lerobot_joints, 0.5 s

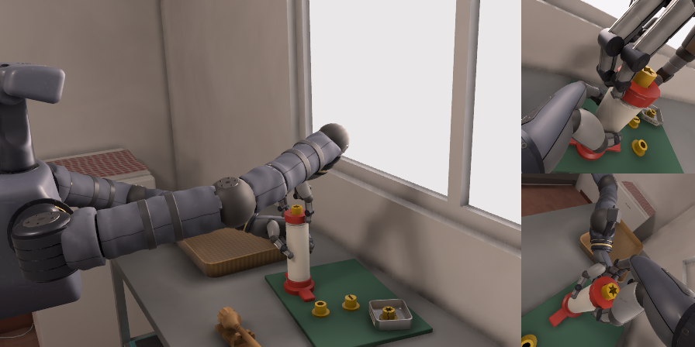R joints 95 13 -80 37 121 -95 -78, 636 -83 209, 0 0 -100, -29 96 0, 55, tips 14 11 125, 24 81 126, 7 82 126, -10 41 66, -21 39 60. L joints 62 23 -71 91 28 -38 111, 641 -86 116, 15 -85 -50, -98 -17 0, 44, tips 16 -15 124, 25 -72 125, 8 -75 125, -10 -43 56, -22 -42 51. Torso joints 664. Base. Camera 12 -1266 725, 40 87 -29, 90 -43 -5
{"right_j1.pos": 95.4, "right_j2.pos": 13.3, "right_j3.pos": -80.2, "right_j4.pos": 36.9, "right_j5.pos": 121.2, "right_j6.pos": -94.7, "right_j7.pos": -78.2, "right_grip.pos": 58, "right_thumb_x.pos": 14.2, "right_thumb_y.pos": 11.1, "right_thumb_z.pos": 124.5, "right_index_x.pos": 23.9, "right_index_y.pos": 80.8, "right_index_z.pos": 125.6, "right_middle_x.pos": 6.7, "right_middle_y.pos": 81.9, "right_middle_z.pos": 125.7, "right_ring_x.pos": -9.9, "right_ring_y.pos": 40.5, "right_ring_z.pos": 65.6, "right_little_x.pos": -21.1, "right_little_y.pos": 38.8, "right_little_z.pos": 59.5, "left_j1.pos": 61.9, "left_j2.pos": 22.6, "left_j3.pos": -71.3, "left_j4.pos": 90.7, "left_j5.pos": 28.1, "left_j6.pos": -37.9, "left_j7.pos": 110.7, "left_grip.pos": 45, "left_thumb_x.pos": 15.6, "left_thumb_y.pos": -14.7, "left_thumb_z.pos": 124.0, "left_index_x.pos": 24.5, "left_index_y.pos": -71.9, "left_index_z.pos": 125.3, "left_middle_x.pos": 8.3, "left_middle_y.pos": -74.8, "left_middle_z.pos": 125.1, "left_ring_x.pos": -9.9, "left_ring_y.pos": -42.7, "left_ring_z.pos": 55.6, "left_little_x.pos": -21.9, "left_little_y.pos": -42.0, "left_little_z.pos": 50.9, "t1.pos": 663.8, "forward.pos": 0.0, "left.pos": 0.0, "turn_left.pos": 0.0}

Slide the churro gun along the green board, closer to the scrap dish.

{"right_j1.pos": 97.1, "right_j2.pos": 28.1, "right_j3.pos": -85.6, "right_j4.pos": 66.4, "right_j5.pos": 112.9, "right_j6.pos": -68.5, "right_j7.pos": -34.9, "right_grip.pos": 38, "right_thumb_x.pos": 19.2, "right_thumb_y.pos": 59.5, "right_thumb_z.pos": 108.3, "right_index_x.pos": 21.9, "right_index_y.pos": 54.2, "right_index_z.pos": 119.2, "right_middle_x.pos": 6.0, "right_middle_y.pos": 55.1, "right_middle_z.pos": 117.2, "right_ring_x.pos": -9.9, "right_ring_y.pos": 40.6, "right_ring_z.pos": 60.8, "right_little_x.pos": -20.1, "right_little_y.pos": 39.3, "right_little_z.pos": 54.8, "left_j1.pos": 61.8, "left_j2.pos": 22.6, "left_j3.pos": -71.4, "left_j4.pos": 90.5, "left_j5.pos": 28.1, "left_j6.pos": -37.7, "left_j7.pos": 110.6, "left_grip.pos": 30, "left_thumb_x.pos": 17.6, "left_thumb_y.pos": -60.6, "left_thumb_z.pos": 108.0, "left_index_x.pos": 20.9, "left_index_y.pos": -50.5, "left_index_z.pos": 118.3, "left_middle_x.pos": 6.4, "left_middle_y.pos": -51.8, "left_middle_z.pos": 117.1, "left_ring_x.pos": -10.0, "left_ring_y.pos": -42.9, "left_ring_z.pos": 55.2, "left_little_x.pos": -21.6, "left_little_y.pos": -41.9, "left_little_z.pos": 50.9, "t1.pos": 662.2, "forward.pos": 0.0, "left.pos": 0.0, "turn_left.pos": 0.0}
